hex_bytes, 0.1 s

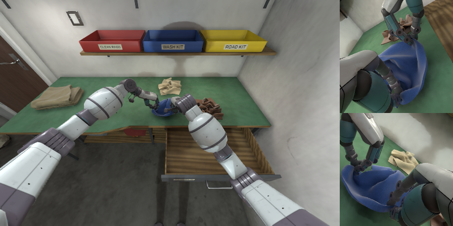R 35 595 539, -3 99 13, -14 -13 98, 0, tips 24 51 151, 37 67 155, 6 67 152. L -126 624 603, 7 100 2, -95 7 -31, 0, tips 19 -56 149, 30 -70 153, 6 -63 151. Base. Head 0 49. Camera 1464, 0 75 66, 100 0 0

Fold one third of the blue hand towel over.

7FE8027E8800800800FFF8008008008008008008008008008037F77C381E7F87A7FFF7FC7EB7F78008008008088187FE800800800800800
